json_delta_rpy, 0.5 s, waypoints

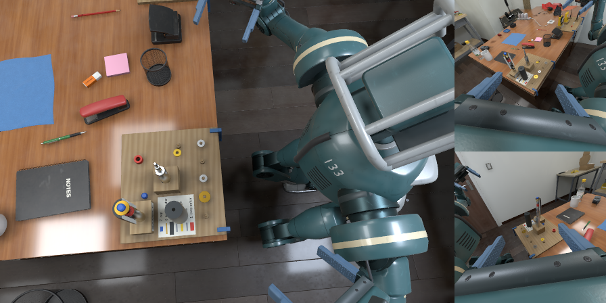R 311 -294 325, 47 83 -32, 88 -47 7, 110. L 246 248 378, 53 -68 -51, -85 -39 -36, 110. Base. Camera 371 208 952, -5 -31 -95, -99 13 1

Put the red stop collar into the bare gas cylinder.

{"right": {"position": {"x": 33.4, "y": 21.1, "z": -33.9}, "rotation": {"roll": -0.9, "pitch": 1.1, "yaw": -1.8}, "grip": 0.64}, "left": {"position": {"x": 0.3, "y": -0.4, "z": 0.0}}, "base": {"forward": -0.1, "left": -0.1, "turn_left": 0.0}}
